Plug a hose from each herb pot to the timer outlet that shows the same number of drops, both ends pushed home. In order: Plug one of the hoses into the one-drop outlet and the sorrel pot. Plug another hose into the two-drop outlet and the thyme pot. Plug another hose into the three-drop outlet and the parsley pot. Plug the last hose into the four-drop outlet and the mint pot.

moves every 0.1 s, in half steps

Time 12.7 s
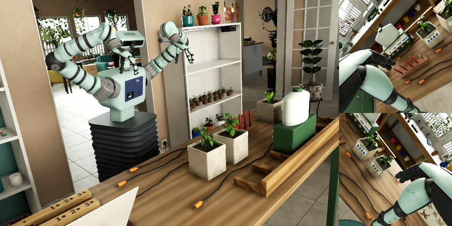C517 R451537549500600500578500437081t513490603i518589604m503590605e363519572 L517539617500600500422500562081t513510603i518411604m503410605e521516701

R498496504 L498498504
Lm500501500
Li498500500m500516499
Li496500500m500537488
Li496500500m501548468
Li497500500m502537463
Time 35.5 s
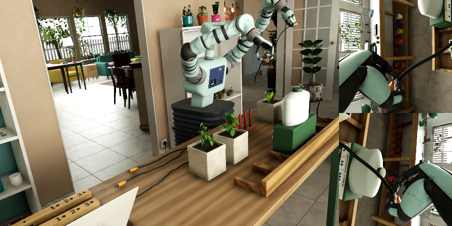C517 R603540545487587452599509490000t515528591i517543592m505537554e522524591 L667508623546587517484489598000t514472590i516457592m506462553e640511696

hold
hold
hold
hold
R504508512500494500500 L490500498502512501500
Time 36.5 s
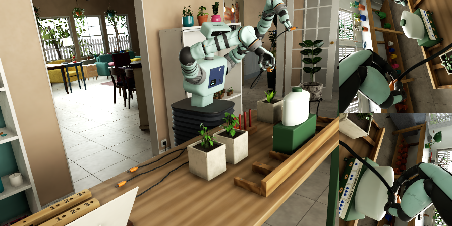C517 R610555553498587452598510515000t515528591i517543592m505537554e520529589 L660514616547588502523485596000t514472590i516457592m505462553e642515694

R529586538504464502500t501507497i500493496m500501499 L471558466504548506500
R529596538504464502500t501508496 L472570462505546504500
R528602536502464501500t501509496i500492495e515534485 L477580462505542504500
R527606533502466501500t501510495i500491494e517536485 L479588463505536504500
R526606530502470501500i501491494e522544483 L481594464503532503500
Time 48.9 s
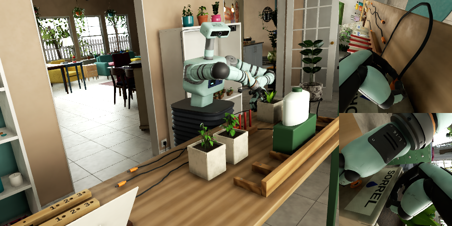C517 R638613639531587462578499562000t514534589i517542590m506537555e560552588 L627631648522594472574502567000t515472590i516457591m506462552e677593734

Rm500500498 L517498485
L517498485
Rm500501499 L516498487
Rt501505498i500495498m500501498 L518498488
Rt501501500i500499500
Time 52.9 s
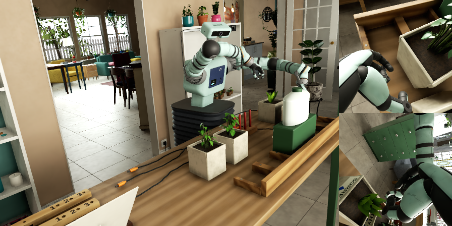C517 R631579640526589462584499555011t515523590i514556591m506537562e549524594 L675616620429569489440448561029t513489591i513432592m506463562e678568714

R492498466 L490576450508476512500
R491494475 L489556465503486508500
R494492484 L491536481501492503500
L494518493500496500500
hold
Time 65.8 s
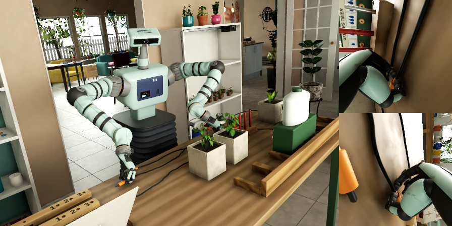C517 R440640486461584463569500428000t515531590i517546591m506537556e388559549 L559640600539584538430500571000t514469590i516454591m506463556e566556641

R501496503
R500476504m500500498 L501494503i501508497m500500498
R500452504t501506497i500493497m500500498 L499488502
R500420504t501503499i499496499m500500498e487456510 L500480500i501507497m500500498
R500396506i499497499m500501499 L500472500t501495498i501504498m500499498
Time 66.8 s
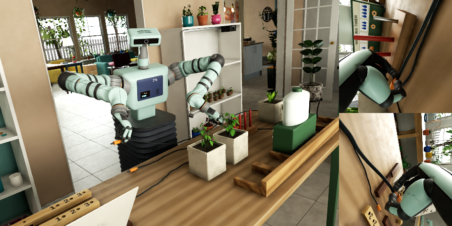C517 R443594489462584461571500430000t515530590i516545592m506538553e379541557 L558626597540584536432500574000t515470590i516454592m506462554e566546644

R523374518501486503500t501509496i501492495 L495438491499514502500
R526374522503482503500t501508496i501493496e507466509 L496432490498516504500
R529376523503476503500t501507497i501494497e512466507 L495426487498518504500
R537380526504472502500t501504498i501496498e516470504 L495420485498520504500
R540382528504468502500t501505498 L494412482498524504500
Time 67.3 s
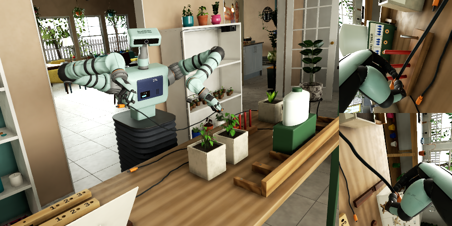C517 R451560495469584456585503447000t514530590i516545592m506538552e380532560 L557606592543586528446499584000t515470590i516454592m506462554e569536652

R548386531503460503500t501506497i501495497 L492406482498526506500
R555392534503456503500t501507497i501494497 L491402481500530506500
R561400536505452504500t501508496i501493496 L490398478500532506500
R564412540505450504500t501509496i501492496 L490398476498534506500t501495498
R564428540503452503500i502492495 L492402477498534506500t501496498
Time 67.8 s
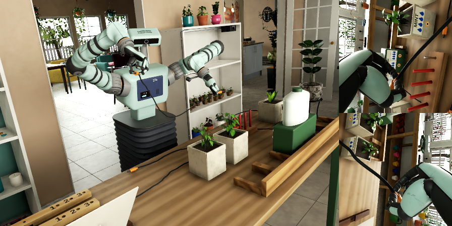C517 R468534504487586450599508489000t514531590i516545592m506538552e391525558 L554579585544589514474498597000t515470590i516454591m506462554e570528662

R561442536503454503500 L491408479497532507500t501495498
R549460529503464503500 L494430484498526506500t501494497i501505497m500500499
R533476520502476501500 L496454490498518504500t501493497i501506497
R515488511502488501500t501507496i498493496 L498474495499510502500t501494497
R502496505t501504498i497496498 Lt500496498i500504498
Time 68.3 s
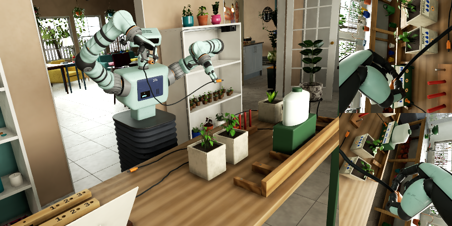C517 R478526509498587450598511514000t514531590i518545592m506538552e402521557 L553565581542591505492498600000t515470590i516454591m506462553e571526666

Rm500500501
Ri499496498 Lm500500501
hold
Rm500500501
hold
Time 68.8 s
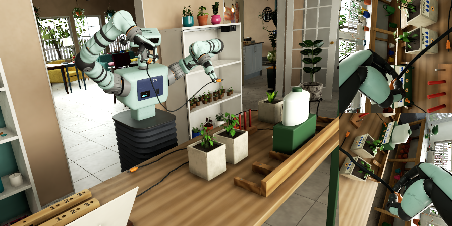C517 R478527509498587450598511514000t514530590i516546592m506538554e402521557 L553565581542590505492498600000t514470590i516454591m506463554e571526666

L499500502
hold
hold
hold
hold
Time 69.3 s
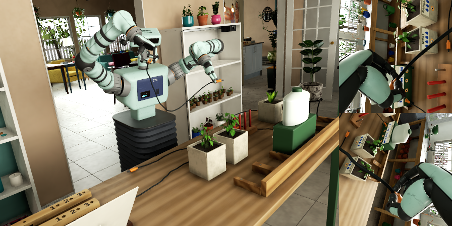C517 R478527509498587450598510514000t514530590i516546592m506538554e402521557 L553566581542590505492498600000t514470590i516454591m506463554e571526666

hold
hold
B501502500
B505509502
B510519504
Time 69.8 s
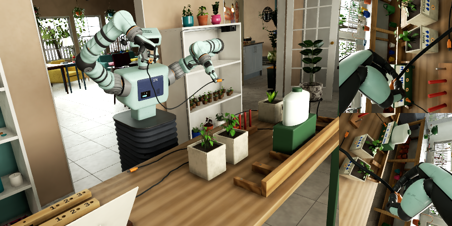C517 R479526509499587450598510514000t514530590i516546592m506538554e404521557 L555565581543590505492498600000t514470590i516454591m506463554e573526667

B514528506
B518535508
B522543510
L500496504 B525549511
B527553512
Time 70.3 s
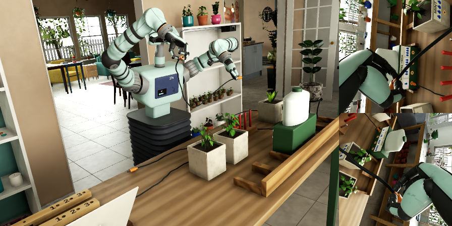C517 R512527515500587450598510518000t514530590i516546592m506538554e431521560 L585566590542590507488498599000t514470590i516454591m506463554e596526675

B529556513
B530559513
B530559514
B529558513
B528555513
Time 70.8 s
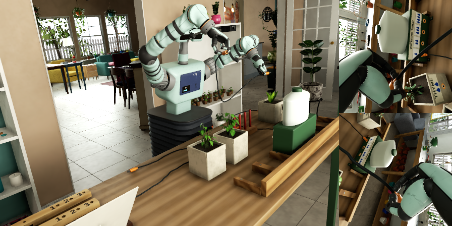C517 R556527525502587450597511523000t514530590i516546592m506538554e472521565 L625566603541591509483498599000t514470590i516454591m506463554e631526689

B526551512
B523545510
B519539508
B516531507
B512523506
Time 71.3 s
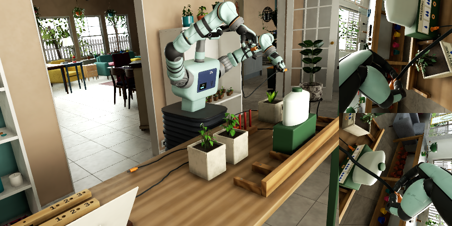C517 R586526534504586450596511526000t514530590i516546592m506538554e502521571 L651566614541591510480498598000t514470590i516454591m506463554e656526700

B507514503
hold
hold
hold
hold
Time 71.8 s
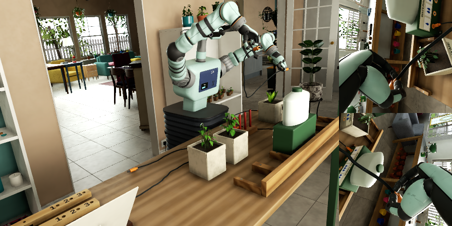C517 R587526534505587450596510526000t514530590i516546592m506538554e506521572 L652565615542590510479498598000t514470590i516454591m506463554e660526702

hold
hold
hold
hold
hold
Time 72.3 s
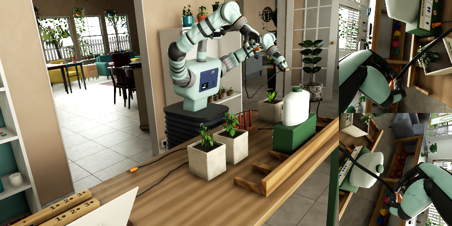C517 R588527534504587450596511526000t514530590i516546592m506538554e506521572 L653566615541590510479498598000t514470590i516454591m506463554e660526702

hold
hold
hold
hold
hold
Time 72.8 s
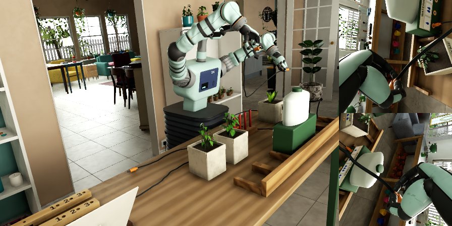C517 R588527534504587450596511526000t514530590i516546592m506538554e506521572 L653566615541590510479498598000t514470590i516454591m506463554e660526702

hold
hold
hold
hold
hold
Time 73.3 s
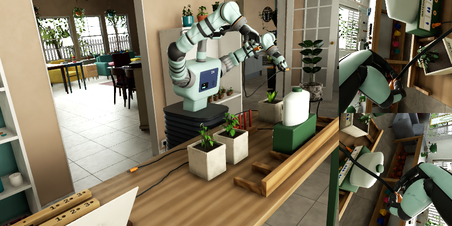C517 R588527534504587450596510526000t514530590i516546592m506538554e506521572 L653565615541590510479498598000t514470590i516454591m506463554e660526702

hold
R502496505500498500500 L499494502500502500500
R514492514502488501500 L497476497499508502500
R529488525501478503500 L494456489498518504500
R548490540503466503500 L491432479498530506500
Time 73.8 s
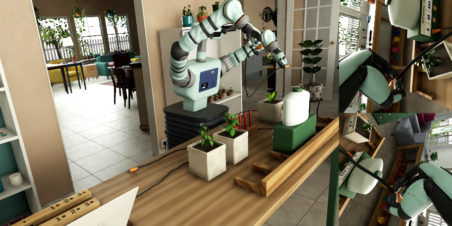C517 R592525537509587452592511538000t514530590i516546592m506538554e510521572 L652559612540591506489498599000t514470590i516454591m506463554e660525702

R565500551503456503500 L490416472495540507500
R576526558503454503500 L488412467494546508500t501495498
R577552560503460503500i501495497 L487416464494548508500t501494498i501505498
R568576555504476502500e537530489 L488434467495544507500t501493497i501506497m500500499
R556594547502490501500e517536485 L486452470496540505500
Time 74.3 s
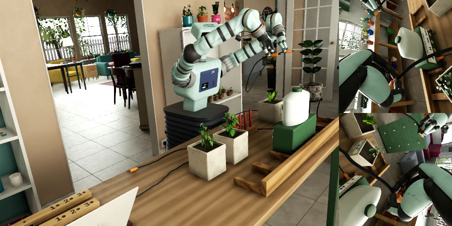C517 R613539552521589459574513566000t514530590i516546592m506538554e524525571 L649539602532594487531503595000t514469590i516454592m506463553e658525696

R541606541t501506498i501494497m500500499e508544480 L487470475496534505500t501492496i501508496
R532612533t501507497i501493496e502548479 L489484480498528506500t502491495i502508495
R524616525t502508497e500550480 L492496484498524504500
R517620522501500498500t502509496i502492495e500552480 L492506484497522503500
R510624517i502491495e499558482 L493512486497518503500t500492496i499507496
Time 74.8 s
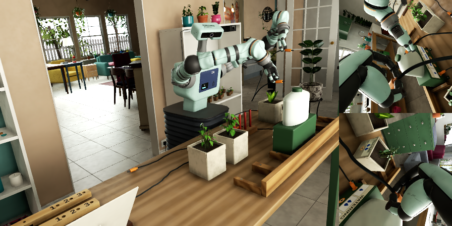C517 R621572560521589459574513566000t514531590i517546592m506538553e524538566 L647537596523595478554507584000t515469590i519455591m506463553e657529688

R507622514e502560484 L494516489498514504500t500495498i498504498
R500622511e501554487 L492522492498512504500t500496499
R495624507t501507496i500492495 L492528494499512502500i500504498m500500501
R494622504t502508496 L494528493499510502500
R490620502t501506497i500494496 L494532493499508502500
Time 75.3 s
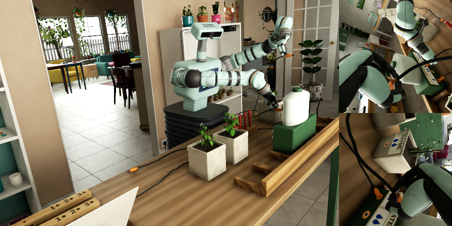C517 R621607561522589460574512566000t514531590i516545592m506538553e523553562 L645545593518595474562509578000t514470591i516454592m506463554e659535686

R488612502t501505498i501495497 L495532496500508500500
R489596500t501504498i501496498 L494528498500506500500
R489570500 L496520500
R491546501m500500501e504524502 L497514501500502500500
R495522502
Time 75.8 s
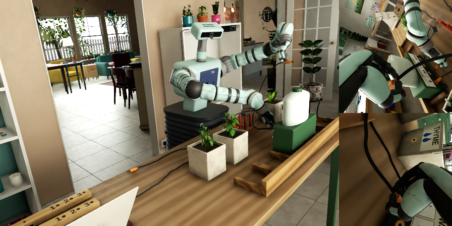C517 R618629561522589460574512567000t514530590i516546592m506538553e523566561 L644551591517595474565509575000t514470591i516454592m506463554e660540685

hold
hold
hold
hold
hold
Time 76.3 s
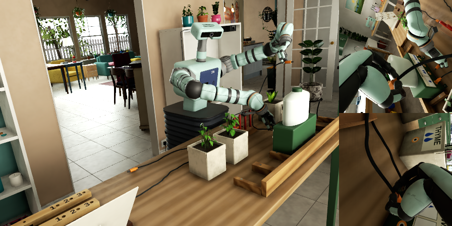C517 R618629561522589460574512567000t514530590i516546592m506538554e523566562 L644551591517595474565509575000t514470591i516454592m506463554e660540685

R505500487502506501500
R510504472504510502500 L497498503
R512506470501510503500
R512504472501508503500
R511500479
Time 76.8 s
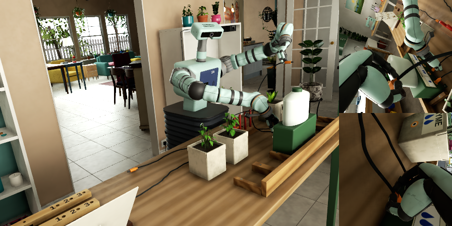C517 R621631553517590461578512561000t514530590i516546592m506538554e527568562 L644552591517595474565509575000t514470591i516454592m506463554e660540685

R510498487500502500500
R508496490
R508496492
R507496494
R507496494t501505498i501495497
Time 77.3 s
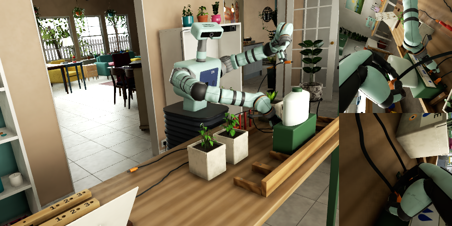C517 R624631551517590461578512561000t515530590i516546592m506538554e529570563 L644551592517595474565509575000t514470591i516454592m506463554e660540685

R508496490t501506498i501494497
R506498490t500507497i501493496m500500499
R506498490t500508497
R505498489t500509496i501492495
R506496485i501491495
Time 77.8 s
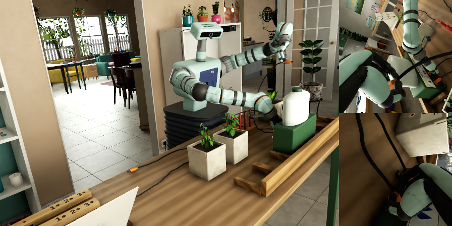C517 R625631550517590461578512561000t515530590i516545591m506538553e531571564 L644551592517595474565509575000t514470591i516454592m506463554e660540685

R507496483
R508498482t500509496
R510500482
hold
hold
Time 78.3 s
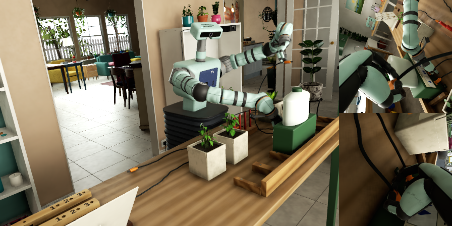C517 R626631548517590460578512561000t517531589i520545591m506538553e532571564 L644551592517595474565509575000t514470591i516454592m506463554e660540685

hold
hold
R502498494t498507497i498493496
R501498498t498501499i497500499m500499504
R500496500t497495501i495508500m500500505
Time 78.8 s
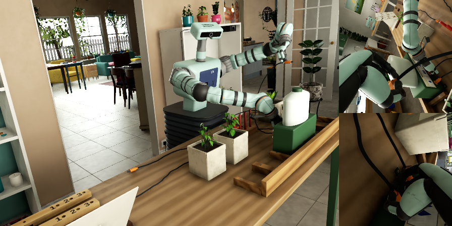C517 R625631548517590460578512561000t517530589i518546591m506537555e532571564 L644552591517595474565509575000t514470591i516454592m506463554e660540685

R499494502t497492502i496510501m500498507 L499500502
R499484508t498492502i497510501m500499506 L489516506
R498472514t499495501i497510502m499500505 L478538510501498498500
R500460526500498500500i499504500 L470568514506492490500t501495498
R505446539502496501500t500500499i500501500m500501501e504466500 L461592516513488484500t501494497i501505497
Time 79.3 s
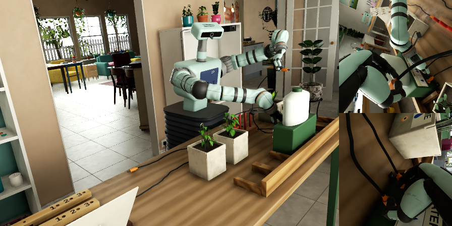C517 R626625552517590460578512562012t514523591i514558592m505537562e530568563 L640564593523595478562503578000t514470591i516454592m506463554e662543687

R510444543502490501500i500498500 L460600513517484479500t501493497i501506497m500500499
R513448540504486502500 L465594511518482477500i501507496
R513460531504488502500 L475572507514486482500t502492496i502508496
R509474521502490501500 L485548505509492489500t502491495i502508495
R505486513502494501500 L492522503504496495500t501492496i501507496
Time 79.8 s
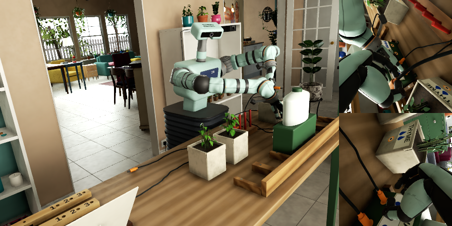C517 R629615560520591464571511569011t514523590i514556592m506537562e533562564 L633584595539592494552484584000t515469590i518455592m506463553e660544683

Lt501495498i499505498
R498496504 L498496504t501496498i499504498
Lm500500501
hold
hold
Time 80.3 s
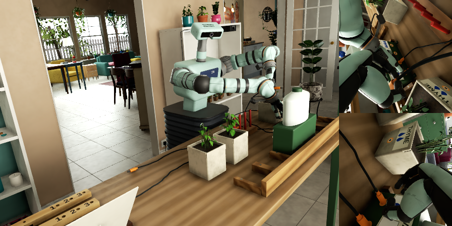C517 R629614561520591465571511570011t514523590i514556592m506537562e533562564 L633585595539592494552484584000t514470590i516454592m506463554e660544683

hold
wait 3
L497496501e493478497
Le486448503
Re504504502 Lt501495498e479436504
Le474434504
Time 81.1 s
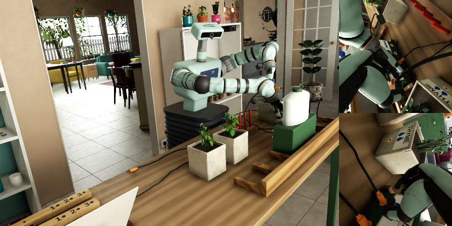C517 R629614561520591465571511570011t514523590i514556592m506537562e533562564 L633585595539592494552484584000t514470590i516454592m506463554e657535684

Le469434502
Le464438498
Le461444495
Le468460493
hold
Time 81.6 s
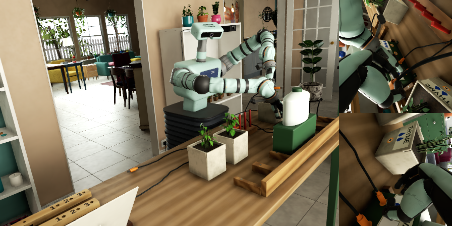C517 R629614561520591465571511570011t514523590i514556592m506537562e533562564 L633584595539592494552484584000t514470591i516454592m506463554e648518684

hold
hold
hold
R504486512499494502500 L494518504504496495500
R510474522501488503500 L489544506508492490500
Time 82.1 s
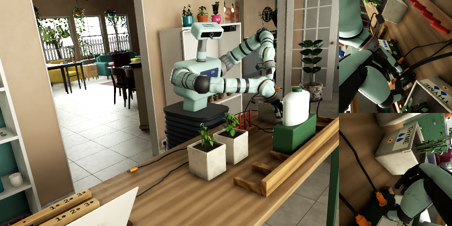C517 R630614562520592465570512571011t514523590i514556592m506537562e534561564 L633586595541591495550482585000t514470591i516454592m506463554e647517683

R518462534504482502500 L484572508511488485500e463500450
R525452545506474502500 L479598509514486482500e450506433
R527450550507468505500 L478614512513488484500
R527452550507468505500 L481618514509490489500t501494497i500505497
R521464543507472505500 L485614515503494493500t501493497i500506496m500500499
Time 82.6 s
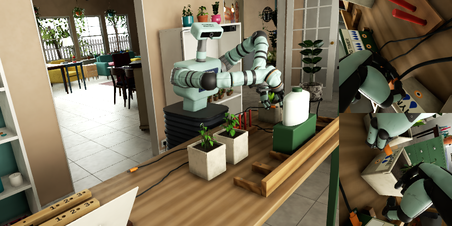C517 R636602573524594476550510586011t514523590i514556592m506537562e544559569 L628614598552585511537466586000t514470590i516454592m506463554e636522666

R511476535506478502500 L489600515t502492496i501507496
R502488522 L493572512t502491496i502508496
R495496511500498500500 L494546508i502508495
L498520506i501507496
R497498503 L498504504t501495498i498505497
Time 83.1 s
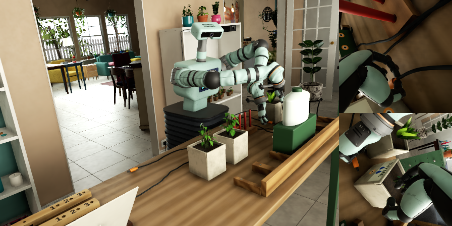C517 R638600578526595480541508591011t514523590i514556592m506537562e547558570 L627632600553584511536466587000t514469590i519455592m506463553e635532659

Lt501496498i497504498
Lm500500501
hold
hold
L504494506503494503500
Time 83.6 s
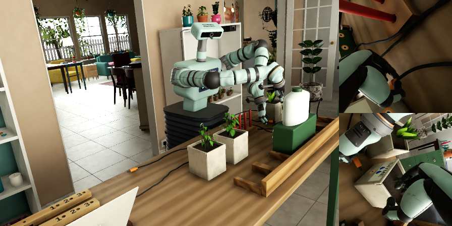C517 R638600578525595480541508591011t514523590i514556592m506537562e547558570 L627632600553584511536466587000t514470590i516454592m506463554e635532659

L509492510504486506500
L510492513503480508500
L512492514503476508500
L511492511503478508500
L507494509502484505500e500500500
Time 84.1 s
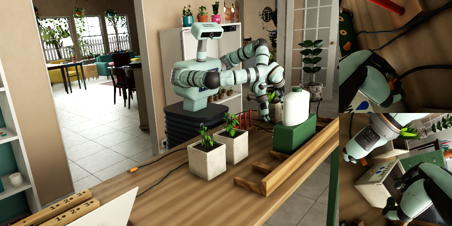C517 R638600578525595480541508591011t514523590i514556592m506537562e547558570 L629631603544587523523465591000t514470590i516454592m506463554e637531661

L504496506501492503500e496498498
hold
hold
hold
R501506513503494493500t501504500i501495500 L506496500501498503500
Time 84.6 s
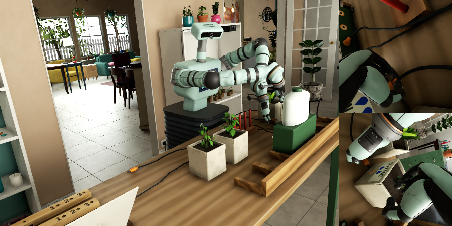C517 R638600578526595481540507591011t514523590i514556592m506537562e547558570 L630631603542587525520464591000t514470590i516454592m506463554e636530661

R504516526509490484500 L514496497
R511524537514484476500i501495500 L517498496
R515528547517480470500t500502500i500495500e496558500 L512498496
R526528556514482471500t500502500i501495500e509558510 L510496498500500500500
R536526559513484475500i501495500e526556522 L509496499
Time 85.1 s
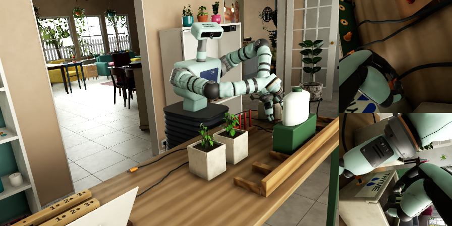C517 R644607591549587499525487596002t515528590i516548592m506537562e545571570 L634631602541588526519464591000t514470590i516454592m506463554e638532662

R536518548509490484500t500502500i501495499
R532510533t499503500i500495499
R516510518t500504500
R503512508t500504500i500498500 Lt501494498i501506497
R499506502t500504500 Lt501495498i501505497
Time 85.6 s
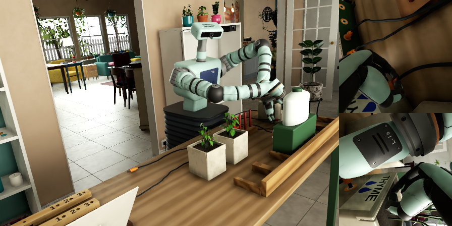C517 R649612597553585502522484596000t515532591i516543591m506537562e551577574 L634631602541588526520464591000t514470591i516454592m506463554e638532662

Rt500504500 Lt501494498
Rt500505500 Lt502495498i501504498
Rt500501499i500499499
R497498501t500502498i500497498m500500498 Lt502494497i501505497
R497504501i501496498m500500497 Lt501495498
